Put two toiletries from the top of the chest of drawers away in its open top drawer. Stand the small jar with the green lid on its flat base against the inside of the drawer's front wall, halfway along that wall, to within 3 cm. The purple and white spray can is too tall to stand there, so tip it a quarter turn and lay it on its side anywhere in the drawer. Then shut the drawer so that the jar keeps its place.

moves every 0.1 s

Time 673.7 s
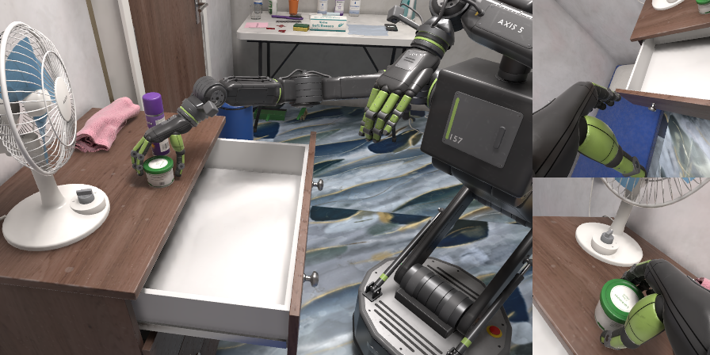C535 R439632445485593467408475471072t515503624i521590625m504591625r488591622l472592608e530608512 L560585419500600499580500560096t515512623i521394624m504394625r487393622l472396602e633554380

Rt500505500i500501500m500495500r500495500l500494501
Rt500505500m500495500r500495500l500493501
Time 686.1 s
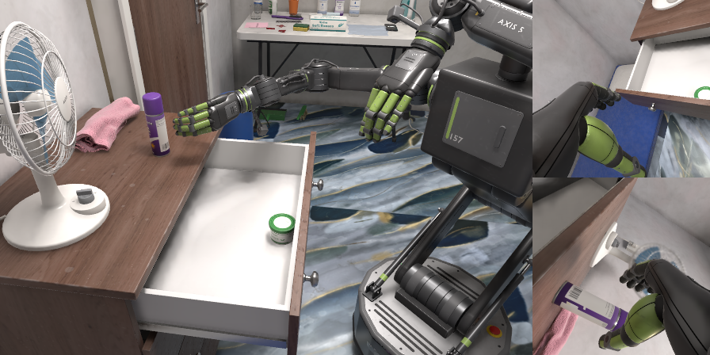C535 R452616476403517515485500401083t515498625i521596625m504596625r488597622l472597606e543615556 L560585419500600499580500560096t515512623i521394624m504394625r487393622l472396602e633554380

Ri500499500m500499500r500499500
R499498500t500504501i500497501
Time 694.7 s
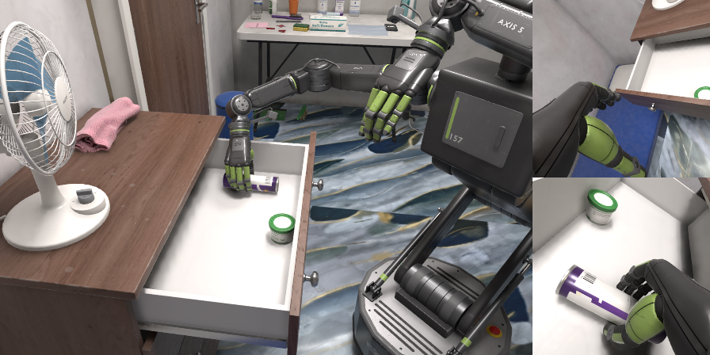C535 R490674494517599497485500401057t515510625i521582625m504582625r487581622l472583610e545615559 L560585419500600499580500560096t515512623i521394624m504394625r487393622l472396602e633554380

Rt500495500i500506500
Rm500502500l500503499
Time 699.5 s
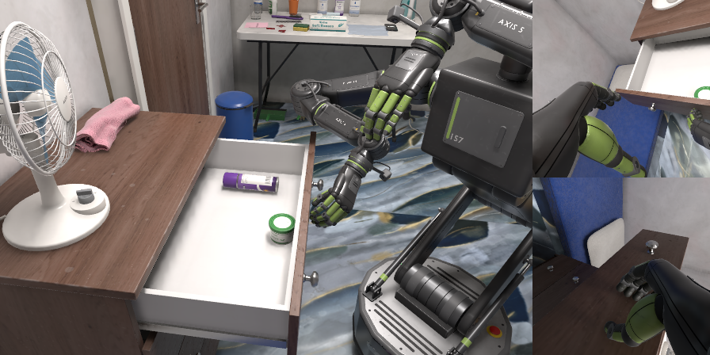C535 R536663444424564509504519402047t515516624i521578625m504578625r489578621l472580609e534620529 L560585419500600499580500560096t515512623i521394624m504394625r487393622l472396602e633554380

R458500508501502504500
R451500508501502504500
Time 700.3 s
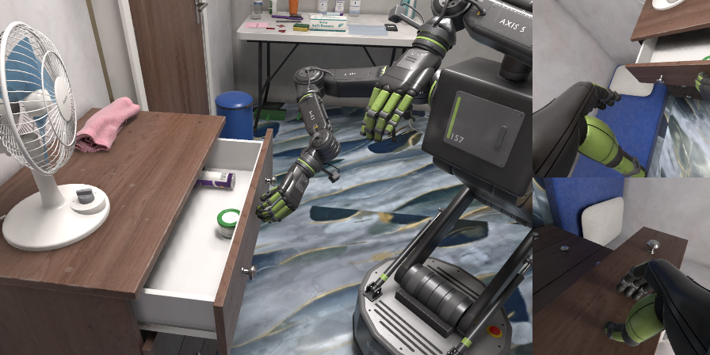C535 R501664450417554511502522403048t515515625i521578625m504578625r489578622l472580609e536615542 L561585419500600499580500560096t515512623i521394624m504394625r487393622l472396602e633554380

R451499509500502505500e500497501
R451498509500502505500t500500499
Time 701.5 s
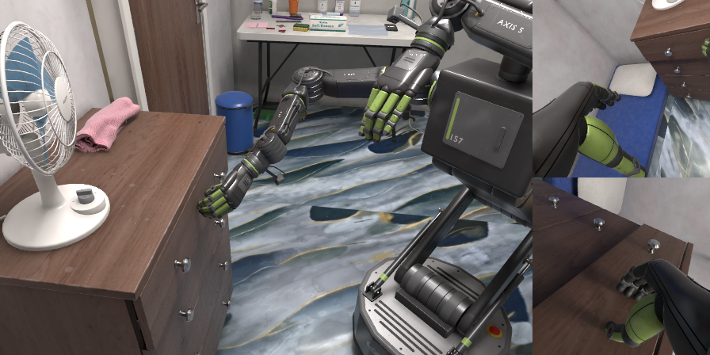C535 R465664454411544511500524403047t515516624i521578625m504578625r487579621l472580609e535614539 L560585419500600499580500560096t515512623i521394624m504394625r487393622l472396602e633554380

hold
R495497503r499499501
R492497503t500500501
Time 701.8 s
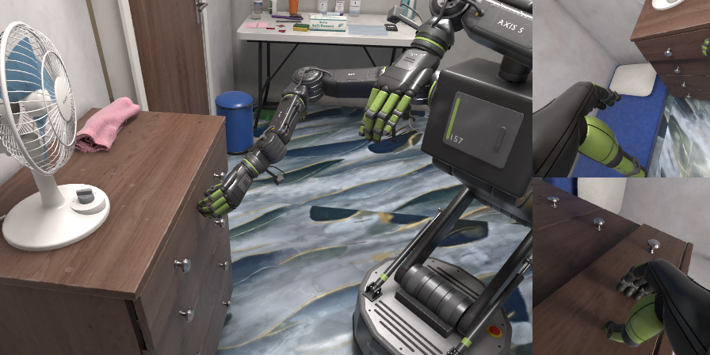C535 R465664454411544511500524403047t515516624i521578625m504578625r487579621l472580609e535614539 L560585419500600499580500560096t515512623i521394624m504394625r487393622l472396602e633554380

R490497504r499498501
R489497504
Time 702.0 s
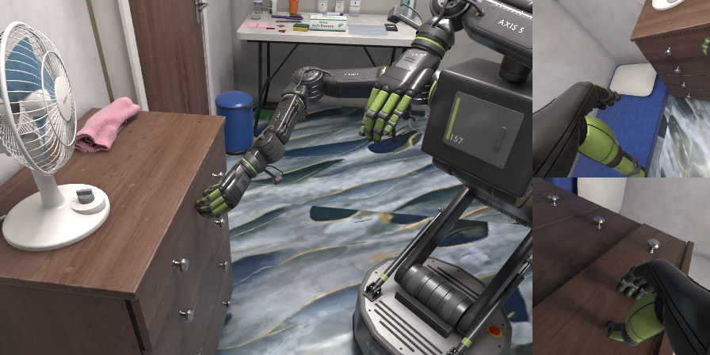C535 R464664455411544511499524403047t516516625i521578625m504578625r488579622l472580609e535614539 L560585419500600499580500560096t515512623i521394624m504394625r487393622l472396602e633554380

R490497504
R490497504t499499500
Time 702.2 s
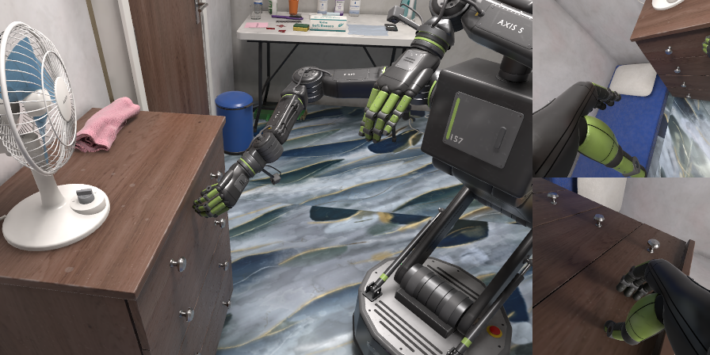C535 R462664455411544511499524403047t516516625i521578625m504578625r488579622l472580609e535614539 L560585419500600499580500560096t515512623i521394624m504394625r487393622l472396602e633554380

R490497504
R490497504
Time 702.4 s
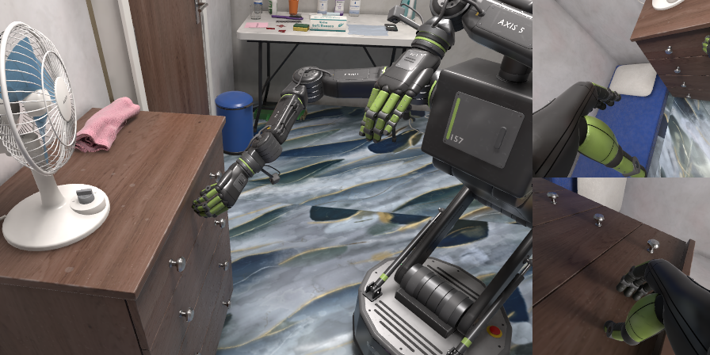C535 R462664455411544511500524403047t516516625i521578625m504578625r488579622l472580609e535614538 L560585419500600499580500560096t515512623i521394624m504394625r487393622l472396602e633554380

R488497505r498498500 L501499500
R485498505t498499500
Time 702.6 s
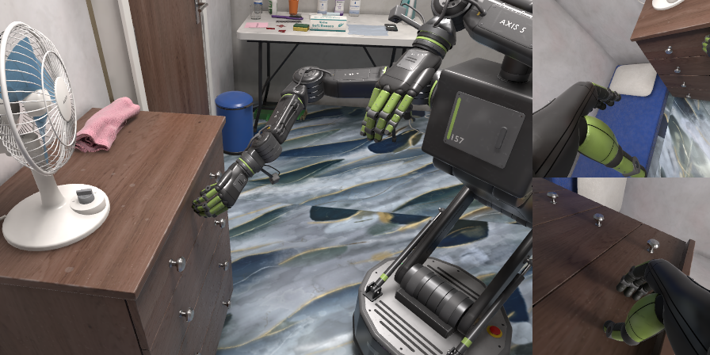C535 R462664455411544511500524403047t517516625i521578625m504578625r488579621l472580609e535614538 L561585419500600499580501560096t515512623i521394624m504394625r487393622l472396602e633554380

R483498506t497499500r497498500
R499501500500500500500
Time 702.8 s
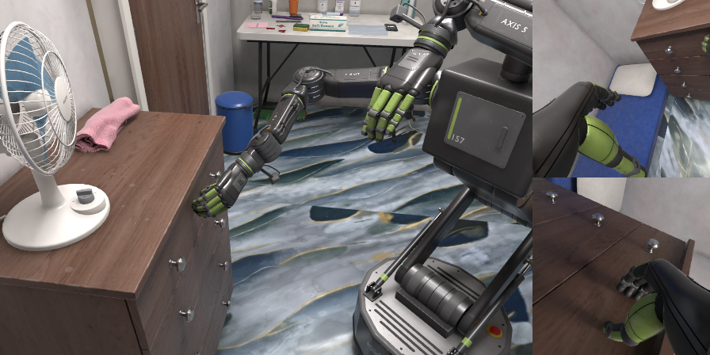C535 R462664455411543511499524403048t518515625i521578625m504578625r488579621l472580609e535614538 L561585419500600499580501560096t515512623i521394624m504394625r487393622l472396602e633554380

Rt495500499
Rt496500499
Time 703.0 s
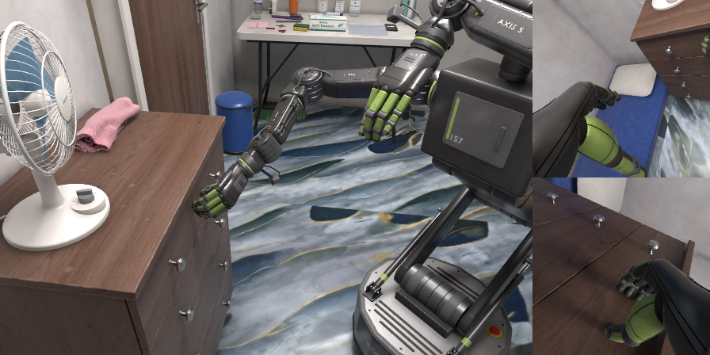C535 R462664454411544511500524403049t515514624i521578625m504578625r486577621l472580609e535614538 L560585419500600499580500560096t515512623i521394624m504394625r487393622l472396602e633554380

Rt498501500
R497499502t498502500
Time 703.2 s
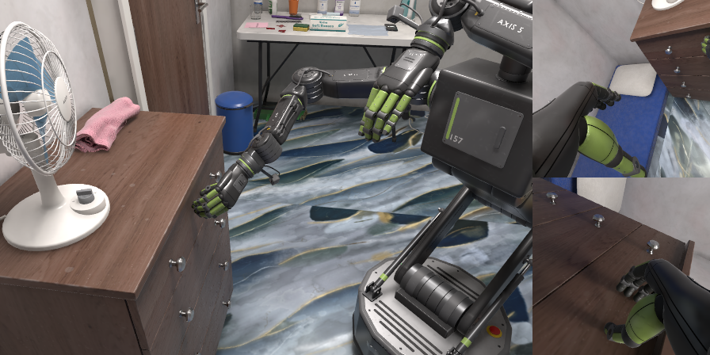C535 R462664454411544510500524403049t515514624i521578625m504578625r486577621l472580609e535615538 L560585419500600499580500560096t515512623i521394624m504394625r487393622l472396602e633554380

Rr500501501
Rm500501500r500502501l500501500 L501499500
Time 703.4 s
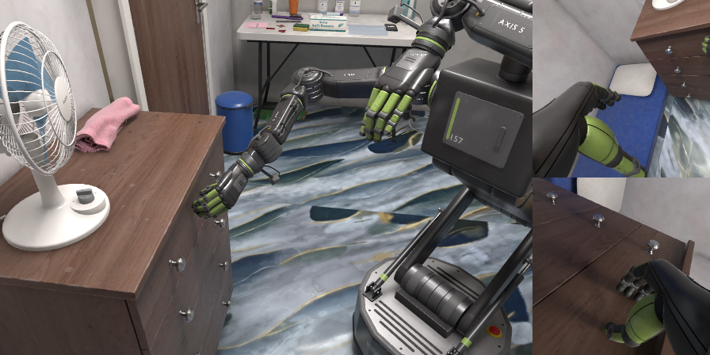C535 R462664454411544510500524403049t515514624i521578625m504578625r486577621l472580609e535614538 L560585419500600499580500560096t515512623i521394624m504394625r487393622l472396602e633554380

R500499501r501502501
R504498500t498499500i500503500m500503500r501505501l500503500
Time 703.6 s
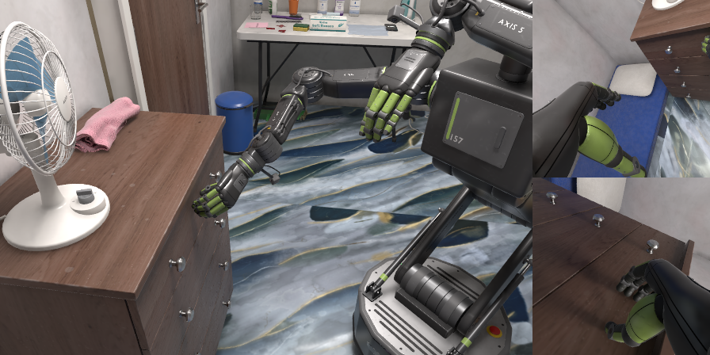C535 R462664455411544511500524403048t514516624i521578625m504579625r486578622l473581609e535614538 L560585419500600499580500560096t515512623i521394624m504394625r487393622l472396602e633554380

R512497498t499497500i500504500m500503500r501506500l500503500
R523496496t501497500i500502500m500502500r501503500l500502500
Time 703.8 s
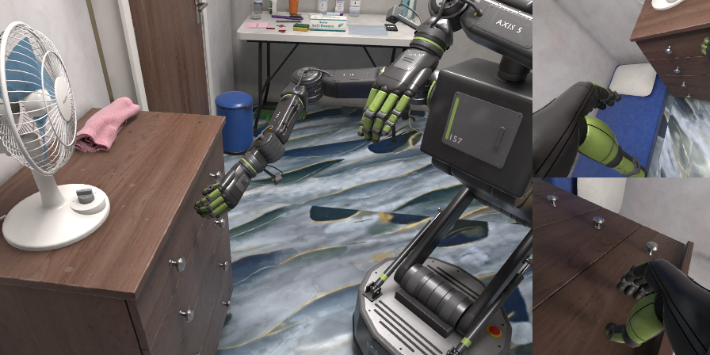C535 R465664454411544511500524403052t513514624i521581625m504581625r487582622l472584609e535614539 L560585419500600499580500560096t515512623i521394624m504394625r487393622l472396602e633554380

R532494494t502493500i500506500m500506500r500506499l501503500
R537493494t502498500i500502500m500502500r500501500l500502500
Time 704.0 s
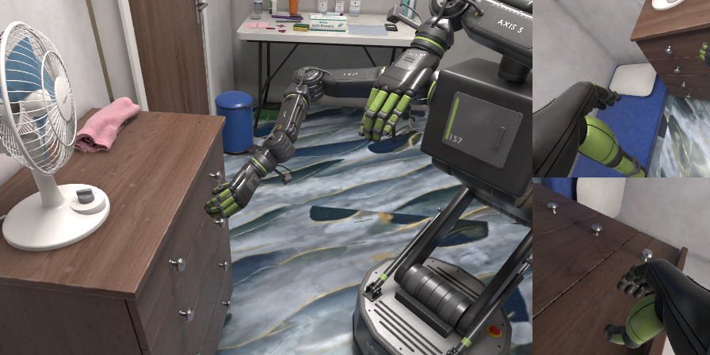C535 R472662453411544511500523403058t514511624i521583625m504583625r487584622l473585609e536615541 L560585419500600499580500560096t515512623i521394624m504394625r487393622l472396602e633554380

R536493494t501492500i500508500m500508500r500507500l500507499
R532494495t500498500i500501500m500501500r500501500l499504500
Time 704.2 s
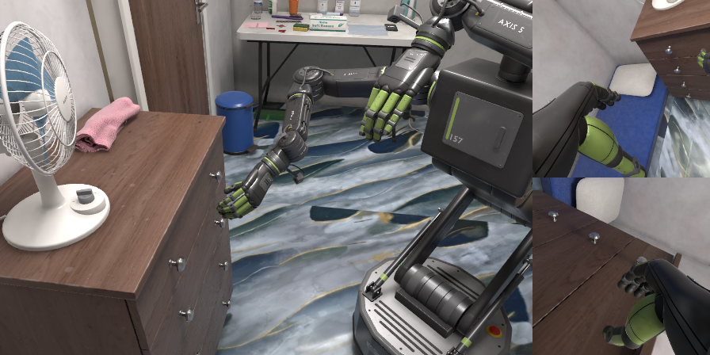C535 R480661452411544511500524403063t515508624i521586625m504586625r487587622l473589609e536615542 L560585419500600499580500560096t515512623i521394624m504394625r487393622l472396602e633554380

R524496496t500493500i500506500m500506500r500506500l500506499
R516497497
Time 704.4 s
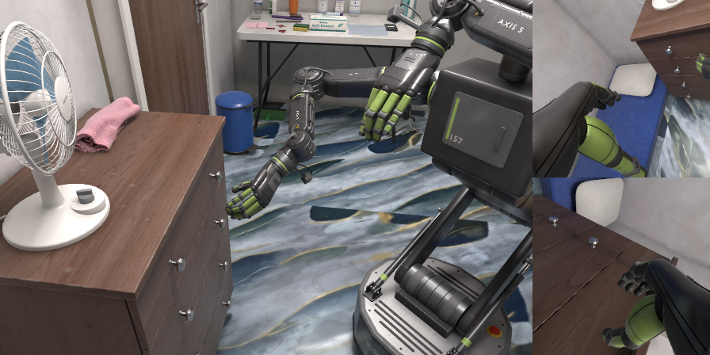C535 R484661451411544511500524403068t515505624i521588625m504588625r487589622l472592608e537615542 L560585419500600499580500560096t515512623i521394624m504394625r487393622l472396602e633554380

R508498498
R504498499
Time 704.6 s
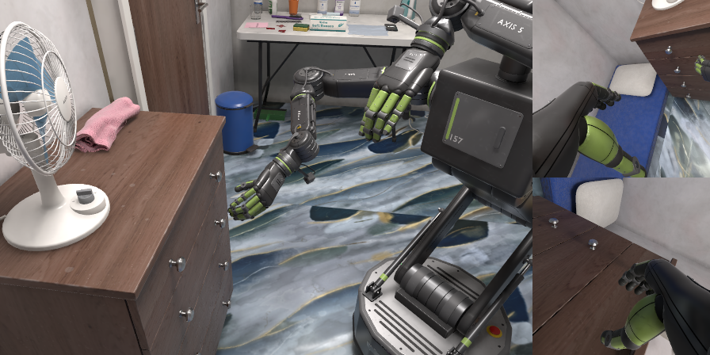C535 R486660451411544511500524403072t515503624i521590625m504590625r487591622l473592608e537615542 L560585419500600499580500560096t515512623i521394624m504394625r487393622l472396602e633554380

hold
hold
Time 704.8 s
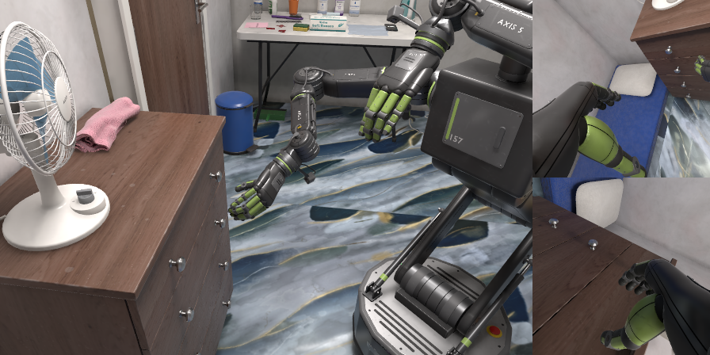C535 R486660451411544511500524403073t515503624i521590625m504591625r487591622l473592608e537615542 L560585419500600499580500560096t515512623i521394624m504394625r487393622l472396602e633554380

hold
hold
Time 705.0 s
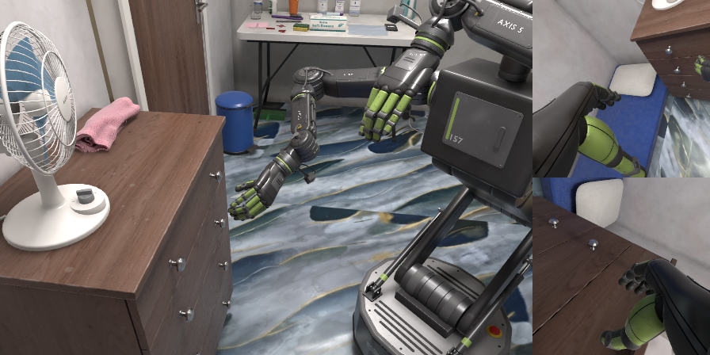C535 R486660451411544511500524403073t515503624i521590625m504591625r487591622l473592608e537615542 L560585419500600499580500560096t515512623i521394624m504394625r487393622l472396602e633554380

hold
hold
